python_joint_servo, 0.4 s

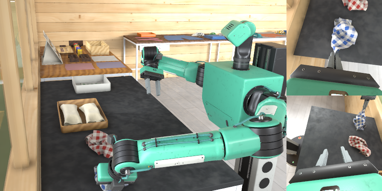R joints 95 62 -70 132 -68 66 -33, 428 -130 209, 13 64 -76, 94 16 29, 44. L joints 102 46 -111 64 136 -68 92, 744 324 72, 11 -56 -82, -99 4 -16, 2. Torso joints 495. Base. Camera 905 1086 649, -31 -89 -33, -95 32 2
right.servo_j([1.660, 1.083, -1.227, 2.298, -1.179, 1.150, -0.572])
right.gripper.move(0.044)
left.servo_j([1.784, 0.795, -1.944, 1.115, 2.380, -1.195, 1.611])
left.gripper.move(0.002)
torso.move(0.495)
base.move(0.000, 0.000, 0.000)

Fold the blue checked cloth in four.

right.servo_j([1.662, 1.083, -1.226, 2.297, -1.177, 1.151, -0.572])
left.servo_j([1.986, 0.793, -1.986, 1.255, 2.285, -1.227, 1.788])
left.gripper.move(0.001)
torso.move(0.494)
